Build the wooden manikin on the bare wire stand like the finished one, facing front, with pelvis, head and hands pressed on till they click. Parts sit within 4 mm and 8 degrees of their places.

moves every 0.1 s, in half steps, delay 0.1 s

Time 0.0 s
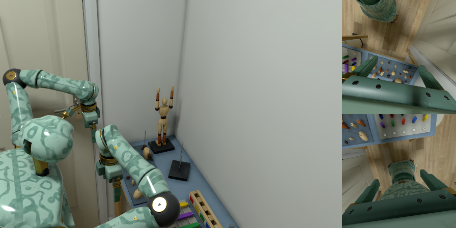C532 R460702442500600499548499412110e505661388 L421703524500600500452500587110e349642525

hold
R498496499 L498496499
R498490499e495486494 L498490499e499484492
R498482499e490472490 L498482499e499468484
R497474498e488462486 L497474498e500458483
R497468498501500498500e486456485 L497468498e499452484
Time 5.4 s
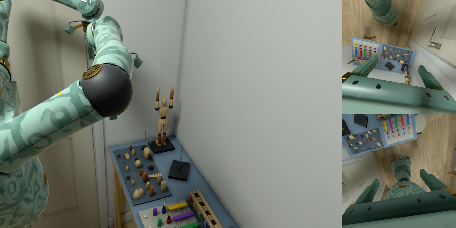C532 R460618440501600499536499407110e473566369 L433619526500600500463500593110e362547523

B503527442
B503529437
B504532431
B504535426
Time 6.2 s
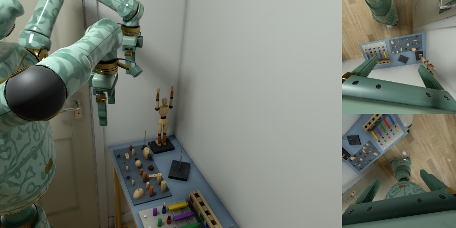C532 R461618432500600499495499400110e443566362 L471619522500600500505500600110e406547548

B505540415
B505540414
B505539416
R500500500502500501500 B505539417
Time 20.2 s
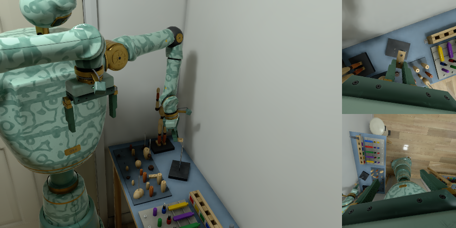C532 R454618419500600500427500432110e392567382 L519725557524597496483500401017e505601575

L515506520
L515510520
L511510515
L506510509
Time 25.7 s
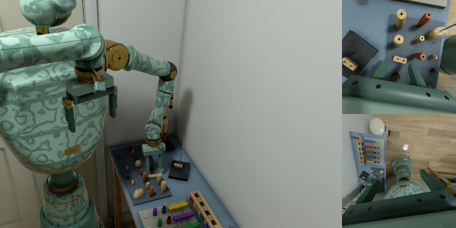C532 R454618420500600500427500432110e392567381 L493762542507596472403500476052e501639569

L498500499
hold
hold
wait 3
L497510500
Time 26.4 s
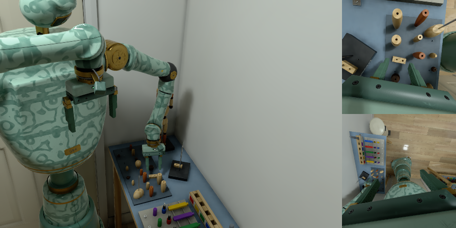C532 R454618419500600500427500432110e392567381 L493763541507596472402500478052e501640569

L496524502500498500500
L496536502
L498540503
L499536502
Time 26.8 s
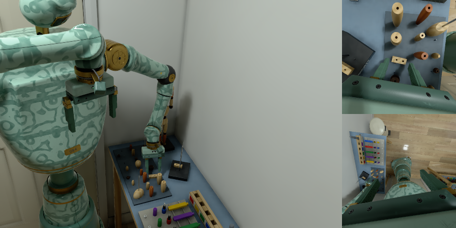C532 R454618419500600500427500432110e392567381 L492768542507596471403500477052e498646567

L499524502
L500512500
hold
hold
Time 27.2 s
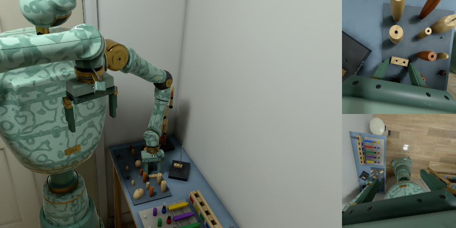C532 R454618419500600500427500432110e392567381 L492773542507596472403500477052e497649566

L500500500500500500460
L500500500500500500460
L500500500500500500460
L500500500500500500490
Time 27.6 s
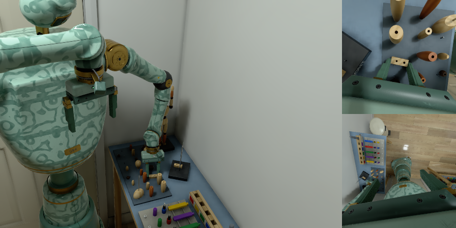C532 R454618419500600500427500432110e392567381 L492773542507596472403500477044e497649566

L500500500500500500490
L500500500500500500490
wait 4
L500484500
L500468500500496500500
L502456497500488500500
L503448492500478500500
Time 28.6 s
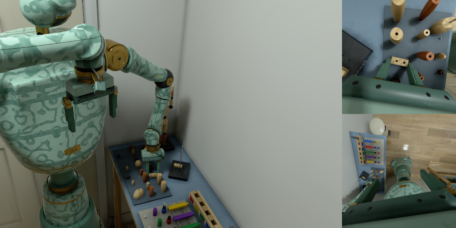C532 R454618419500600500427500432110e392567382 L492769542507596472403500475044e499644568

L504446491499468502500
L506450492499464502500
L507454490500462500500
L507458490500462500500
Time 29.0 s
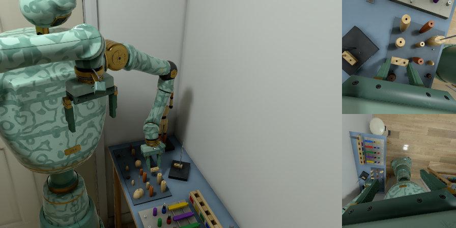C532 R454618419500600500427500432110e392567382 L493758540513596474412500453044e502636570

L510460493500460500500
L511464495500462500500
L511466495500462500500
L512468496500462500500
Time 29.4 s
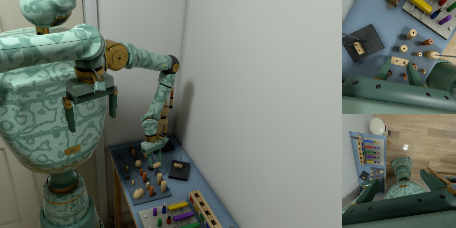C532 R454618419500600500427500432110e392567382 L496750538520596480429500430044e503630572

L512470496499460502500
L513472499500462500500
L514472500500462500500
L516474502500462500500
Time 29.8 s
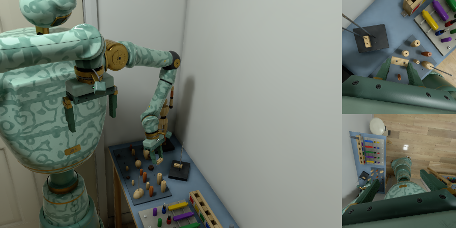C532 R454618419500600500427500432110e392567382 L498743538525596486452500412044e504626573

L514476500500462500500
L516478502500462500500
L517480504500462500500
L517480504500462500500
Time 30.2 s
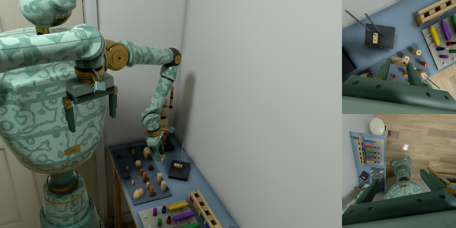C532 R454618419500600500427500432110e392567382 L502738538528596494479500402044e505623573

L517482504500462500500
L517484504500464500500
L518486506500462500500
L518486506500462500500
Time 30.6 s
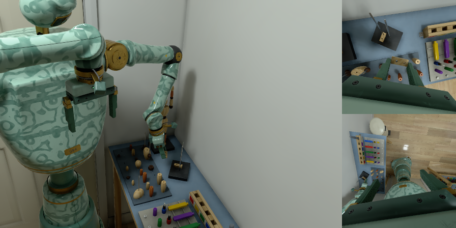C532 R454618419500600500427500432110e392567381 L506735539529596502507500400044e506620573

L520486507502462501500
L520488507502462501500
L519490508500462500500
L520490507500462500500
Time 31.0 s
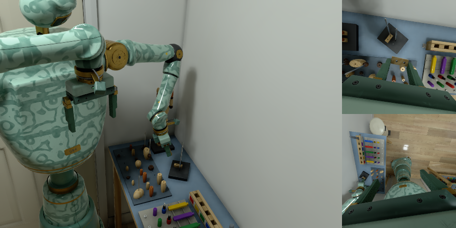C532 R454618419500600500427500432110e392567381 L510732541527596511535500406044e506619572

L521490508500462500500
L521490508500462500500
L519490508500462500500
L517490507499464502500
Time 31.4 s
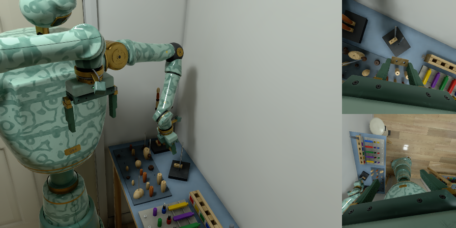C532 R454618419500600500427500432110e392567381 L514730542523596518560500420044e507617572

L520490507500462500500
L520490507500462500500
L519490508502462501500
L520490509500462500500
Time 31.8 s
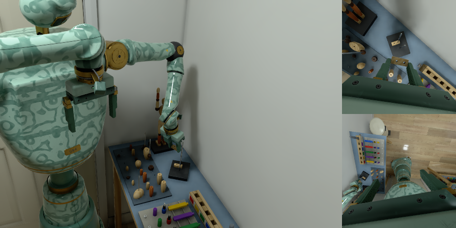C532 R454618419500600500427500432110e392567381 L519728544518596523580500440044e507616572

L520492507500462500500
L518490506500462500500
L517490504499464502500
L515492506499466502500
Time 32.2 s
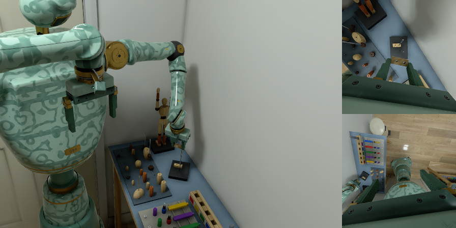C532 R454618419500600500427500432110e392567381 L523726545510596527594500465044e508615572

L512494504500474500500
L508496503500484500500
hold
hold
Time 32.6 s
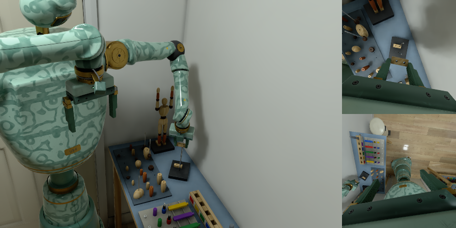C532 R454618419500600500427500432110e392567381 L525725546505596528598500481044e508615572

hold
hold
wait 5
L496500512500498500500
L491502523
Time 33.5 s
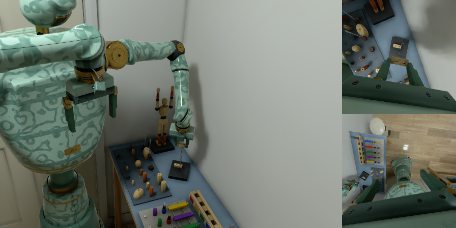C532 R454618419500600500427500432110e392567381 L525725547505596528598500481044e508614572

L491504523
L494506518
L497510510500498500500
L498512503
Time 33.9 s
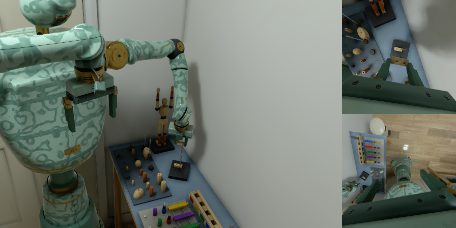C532 R454618420500600500427500432110e392567381 L524727551505596528598500482044e507614572

L498514499
L500514500
hold
hold
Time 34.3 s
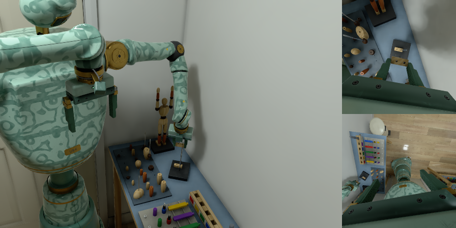C532 R454618420500600500427500432110e392567381 L524730551505596528598500482044e507616572

L500500500
hold
L500502500
L500512500
L500526500
L498548499
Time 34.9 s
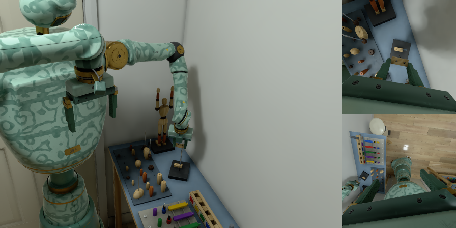C532 R454618419500600500427500432110e392567381 L524732551505596528598500483044e507619571

L498568499
L500578500
L500580500e495570472
L500584500e496570465
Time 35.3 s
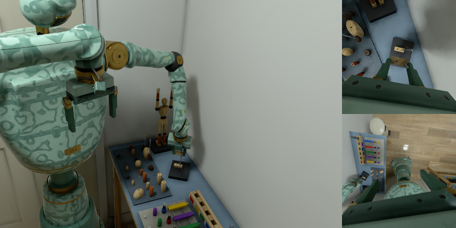C532 R454618419500600500427500432110e392567381 L523747551504596529598501483044e507632567

L501580498501500498500
L500578497
L500570500
L500554500
